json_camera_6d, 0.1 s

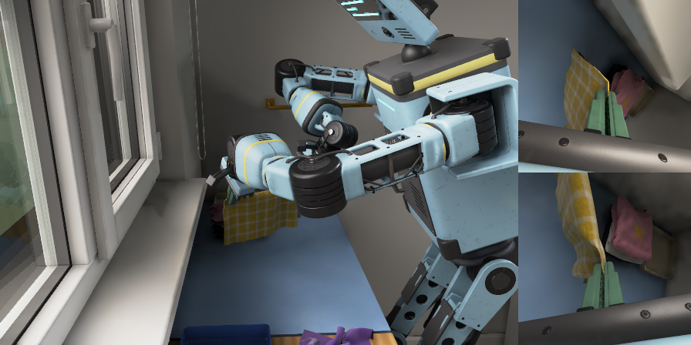R 102 36 1401, -57 66 49, -43 -75 50, 3. L -73 71 1300, -19 62 76, -43 -75 51, 3. Base. Camera 1416, -3 -95 -30
{"right": {"position": [0.102, 0.036, 1.401], "rotation": [-0.697, -0.077, -0.713, -0.433, -0.747, 0.504], "gripper": 0.003}, "left": {"position": [-0.073, 0.071, 1.300], "rotation": [-0.883, 0.230, -0.409, -0.430, -0.747, 0.508], "gripper": 0.003}, "base": [0.000, 0.000, 0.000]}

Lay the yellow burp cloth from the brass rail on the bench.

{"right": {"position": [0.111, 0.048, 1.411], "rotation": [-0.772, -0.115, -0.625, -0.393, -0.688, 0.611], "gripper": 0.000}, "left": {"position": [-0.072, 0.077, 1.331], "rotation": [-0.915, 0.198, -0.353, -0.386, -0.685, 0.617], "gripper": 0.000}, "base": [0.000, 0.000, 0.000]}
